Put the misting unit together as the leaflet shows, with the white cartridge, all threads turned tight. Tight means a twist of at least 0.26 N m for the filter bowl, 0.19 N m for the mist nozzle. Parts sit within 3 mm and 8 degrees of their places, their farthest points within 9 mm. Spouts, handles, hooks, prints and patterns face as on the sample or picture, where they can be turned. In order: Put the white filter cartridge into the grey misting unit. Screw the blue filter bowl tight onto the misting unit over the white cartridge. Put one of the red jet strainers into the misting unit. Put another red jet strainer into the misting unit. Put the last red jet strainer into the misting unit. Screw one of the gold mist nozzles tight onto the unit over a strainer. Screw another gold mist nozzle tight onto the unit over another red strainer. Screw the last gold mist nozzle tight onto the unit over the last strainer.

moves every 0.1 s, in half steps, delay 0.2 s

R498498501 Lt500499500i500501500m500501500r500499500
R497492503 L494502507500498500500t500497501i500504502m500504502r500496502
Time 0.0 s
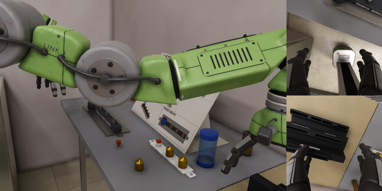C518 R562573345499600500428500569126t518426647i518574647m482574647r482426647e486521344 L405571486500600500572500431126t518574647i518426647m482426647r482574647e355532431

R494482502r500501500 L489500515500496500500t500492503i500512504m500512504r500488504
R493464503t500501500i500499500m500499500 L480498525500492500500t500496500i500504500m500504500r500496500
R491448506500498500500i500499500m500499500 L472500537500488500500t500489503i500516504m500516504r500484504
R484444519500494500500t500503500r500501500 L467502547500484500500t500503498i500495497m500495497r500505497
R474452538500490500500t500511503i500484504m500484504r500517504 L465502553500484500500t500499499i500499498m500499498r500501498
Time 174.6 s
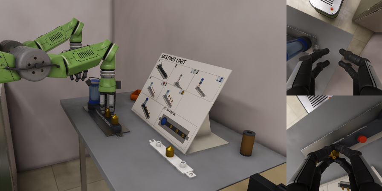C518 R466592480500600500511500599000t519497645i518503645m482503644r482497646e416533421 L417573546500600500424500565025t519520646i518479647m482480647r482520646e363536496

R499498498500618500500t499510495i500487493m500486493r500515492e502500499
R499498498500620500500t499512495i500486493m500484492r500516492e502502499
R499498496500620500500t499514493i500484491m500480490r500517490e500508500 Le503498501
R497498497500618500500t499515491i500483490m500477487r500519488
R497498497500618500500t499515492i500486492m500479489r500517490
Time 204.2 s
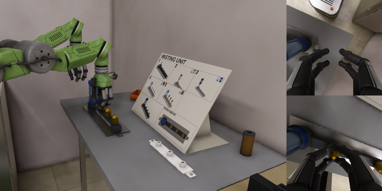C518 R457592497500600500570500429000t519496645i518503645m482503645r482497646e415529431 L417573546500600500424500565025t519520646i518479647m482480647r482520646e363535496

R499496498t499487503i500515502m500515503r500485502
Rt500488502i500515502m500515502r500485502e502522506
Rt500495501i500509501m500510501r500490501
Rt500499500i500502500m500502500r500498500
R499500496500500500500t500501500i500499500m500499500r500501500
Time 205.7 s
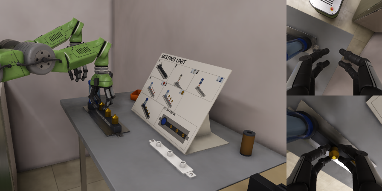C518 R456592497500600500597500476018t518483647i518517647m482516647r482484647e415531431 L417573546500600500424500565025t519520646i518479647m482480647r482520646e363535496

R499500496500384500500
R499498498500384500500
R499498498500384500500
R499498498500382500500
R499500496500382500500
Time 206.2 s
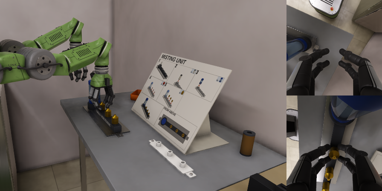C518 R456592497500600500567500574018t518483647i518517647m482516647r482484647e416535432 L417573546500600500424500565025t519520646i518479647m482480647r482520646e363535496

R499498496500384500500
R499498498500384500500
R499498498500384500500
R499498498500384500500
R499500498500382500500
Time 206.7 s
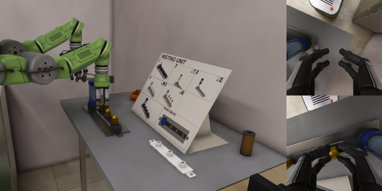C518 R457592497499600500466500594018t518483647i518517647m482516647r482484647e416539432 L417573546500600500424500565025t519520646i518479647m482480647r482520646e363535496

R499500498500382500500
R499498496500382500500
R499498496500384500500
R499500496500384500500
R499498498502384499500
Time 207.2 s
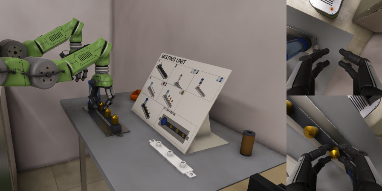C518 R457592497500600499401500515018t518483647i518517647m482516647r482484647e416543433 L417573546500600500424500565025t519520646i518479647m482480647r482520646e363535496

R499498498502384499500
R499498498500384500500
R499498496500382500500t500506500i500495500m500495500r500505500
R499498496500384500500
R499498498500392500500t500506500i500495500m500495500r500505500
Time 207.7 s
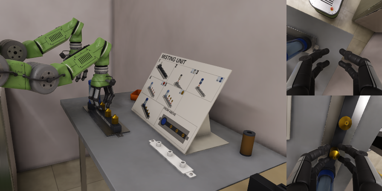C518 R457592497501600499439500420018t518483647i518517647m482516647r482484647e416547434 L417573546500600500424500565025t519520646i518479647m482480647r482520646e363535496

R499498498500408500500t500506500i500495500m500495500r500505500
R499500496502436499500t500506500i500495500m500495500r500505500
R499498496502470499500t500506500i500495500m500495500r500505500
Ri500495500m500494500r500501500e506524510
Rt500504498i500495498m500495498r500505498
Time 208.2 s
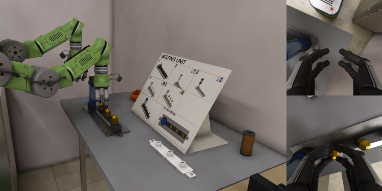C518 R457592497501600500523500403002t518492647i518510647m482510647r482490647e417550434 L417573547500600500424500565025t519520646i518479647m482480647r482520646e363535496

Rt500510495i500487493m500487493r500515493e508522510
Rt500516491i500479488m500479488r500523488
Rt500518490i500476486m500476486r500525486
R499498498500518500500
R499498498500548500500i500477487
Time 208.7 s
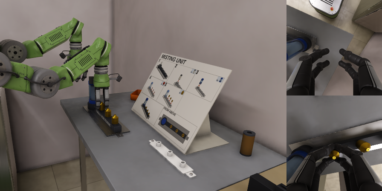C518 R456592497501600500526500403000t519496646i518507646m482505646r482494646e416550434 L417573546500600500424500565025t519520646i518479647m482480647r482520646e363535496

R501498497500578500500m500478487
R501498497500600500500
R501496497500612500500t499516491
R499498498500618500500
R499498498500620500500
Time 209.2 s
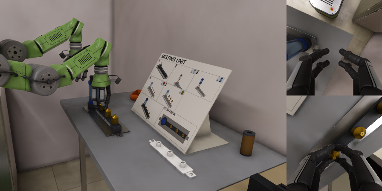C518 R456592497501600500465500406000t519496646i518507646m482505646r482495646e416548434 L416573546500600500424500565025t519520646i518479647m482480647r482520646e363535496

R499498498500618500500
R499498498500618500500
R499498498500618500500
R499498498500618500500e502488499
R499498498500618500500
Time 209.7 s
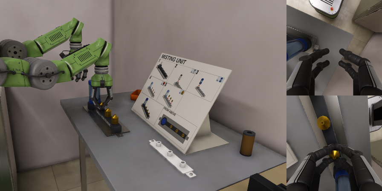C518 R456592497500600499401500488000t519496646i518507646m482505646r482495646e416543433 L417573546500600500424500565025t519520646i518479647m482480647r482520646e363535496

R499496498500618500500
R499498498500618500500
R499498498500618500500
R499498498500618500500
R499496496500618500500
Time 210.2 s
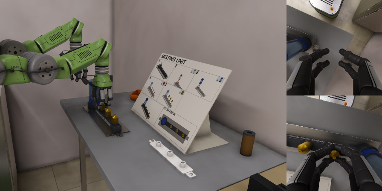C518 R456592497499600499443500582000t519496646i518506646m482503645r482497645e416539433 L417573546500600500424500565025t519520646i518479647m482480647r482520646e363535496

R499496496500618500500
R499498496500618500500e499488498
R499496496500618500500
R499496498500618500500
R499498498499618498500e500488500
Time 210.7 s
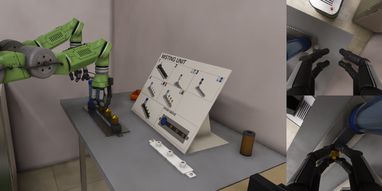C518 R457592497499600500546501589000t519496646i518507646m482503645r482497645e416534432 L417573546500600500424500565025t519520646i518479647m482480647r482520646e363535496

R499496498499618498500e499498498
R499496498500618500500
R499498498502618499500
R499498498500618500500
R499496498500618500500m500480489
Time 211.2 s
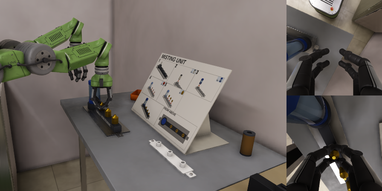C518 R457593497499600500600501501000t519496646i518506646m482503644r482497645e415531431 L417573546500600500424500565025t519520646i518479647m482480647r482520646e363535496

R499498498500618500500
R499498498500608500500t499514492i500480489m500483490r500517490
R499496498500592500500t499503497i500491495m500495496r500505496
R499498498499564498500t499492500i500505500m500508501r500492501
R499498498499530498500t499488501i500510501m500513502r500487502
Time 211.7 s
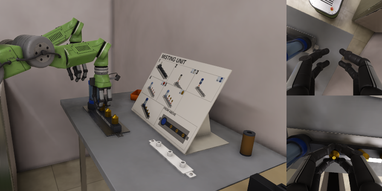C518 R456593497500600501552500415000t519496646i518506646m482503645r482497645e415525431 L416573546500600500424500565025t519520646i518479647m482480647r482520646e363535496

R499496498500508500500m500514503r500485503
Rt500492501i500509502m500513502r500487503
Rt500498500i500504501m500505501r500494501
Ri500501500m500501500r500499500
R499498498500494500500m500498500r500502500
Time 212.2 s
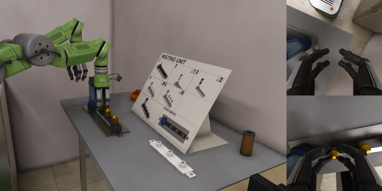C518 R456592497501600500533500406018t518483647i518516647m482518647r482482647e415524431 L417573546500600500424500565025t519520646i518479647m482480647r482520646e363535496

R499498498500470500500
R499498496500440500500r500501500
R499500496500412500500
R499500498502396499500
R499500498502388499500
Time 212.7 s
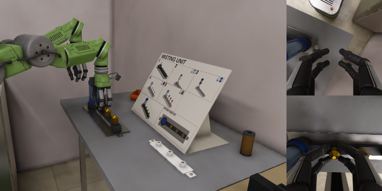C518 R457592497500600500560500420017t518483647i518516647m482517647r482483647e415525432 L417573546500600500424500565025t519520646i518479647m482480647r482520646e363535496

R499498496500386500500
R499498496500386500500
R499498498500386500500
R501500497500386500500
R499498498500386500500
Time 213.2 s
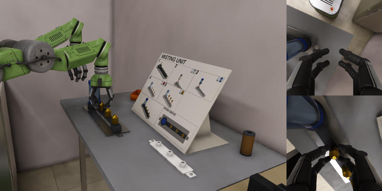C518 R456592497500600501599500510017t518483647i518516647m482517647r482483647e415529431 L417573546500600500424500565025t519520646i518479647m482480647r482520646e363535496

R499498496500386500500
R499500496500386500500
R499500498500386500500
R499498498500386500500
R499498498500386500500
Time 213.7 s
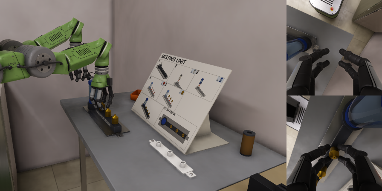C518 R457592497499600500541500591017t518483647i518516647m482517647r482483647e415533432 L417573546500600500424500565025t519520646i518479647m482480647r482520646e363535496

R499498496500386500500
R499498498500386500500
R499498498500386500500
R499498498500388500500
R499498498500388500500
